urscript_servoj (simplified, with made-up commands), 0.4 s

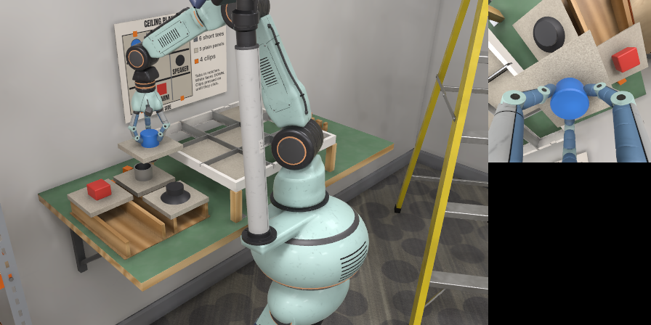R joints -25 14 104 -2 57 -4, 414 192 233, 0 1 -100, 86 50 0, 49, tips 0 -32 146, 27 17 146, -29 16 146. Torso joints 303. Base. Camera -815 957 891, 64 -61 -47, -69 -73 0
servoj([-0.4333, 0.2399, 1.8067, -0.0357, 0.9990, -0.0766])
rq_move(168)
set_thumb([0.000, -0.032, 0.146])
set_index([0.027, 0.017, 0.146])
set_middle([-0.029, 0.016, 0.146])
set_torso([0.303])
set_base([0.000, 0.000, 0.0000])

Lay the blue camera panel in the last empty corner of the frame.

servoj([-0.2104, 0.2833, 1.6708, -0.0167, 1.0858, -0.3093])
rq_move(195)
set_thumb([0.000, -0.001, 0.131])
set_index([-0.011, -0.005, 0.121])
set_middle([0.010, -0.007, 0.121])
